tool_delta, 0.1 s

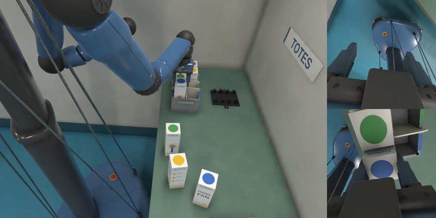R 102 642 836, 0 100 0, 100 0 -7, 55. L -138 607 860, 0 100 0, 44 0 -90, 94. Base. Camera 806, 2 70 71, 100 -3 0

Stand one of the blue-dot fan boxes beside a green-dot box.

R500500515500500500494 L500500500 B500500500
